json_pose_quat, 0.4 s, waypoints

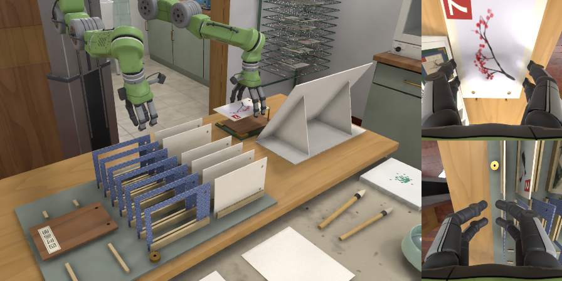R 423 -357 165, -2 21 -98, 84 -52 -13, 13, tips 18 -15 147, 18 14 147, -18 15 146, -18 -15 147. L 622 59 86, 0 0 -100, -86 50 0, 119, tips 18 68 148, 18 -67 147, -18 -67 147, -18 68 147. Base. Camera 978 -1184 651, -33 81 -49, 92 39 2
{"right": {"position": [0.423, -0.357, 0.165], "rotation": [0.098, -0.871, -0.480, -0.041], "gripper": 0.013, "thumb": [0.018, -0.015, 0.147], "index": [0.018, 0.014, 0.147], "middle": [-0.018, 0.015, 0.146], "ring": [-0.018, -0.015, 0.147]}, "left": {"position": [0.622, 0.059, 0.086], "rotation": [0.002, -0.498, 0.867, -0.001], "gripper": 0.119, "thumb": [0.018, 0.068, 0.148], "index": [0.018, -0.067, 0.147], "middle": [-0.018, -0.067, 0.147], "ring": [-0.018, 0.068, 0.147]}, "base": [0.000, 0.000, 0.000]}

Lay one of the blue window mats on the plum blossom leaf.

{"right": {"position": [0.377, -0.486, 0.160], "rotation": [-0.028, -0.865, -0.500, -0.017], "gripper": 0.014, "thumb": [0.018, -0.015, 0.146], "index": [0.018, 0.015, 0.146], "ring": [-0.018, -0.016, 0.146]}, "left": {"position": [0.623, 0.058, 0.087], "rotation": [0.001, -0.501, 0.865, 0.002], "gripper": 0.104, "thumb": [0.018, 0.050, 0.151], "index": [0.018, -0.038, 0.151], "middle": [-0.018, -0.038, 0.151], "ring": [-0.018, 0.038, 0.151]}}
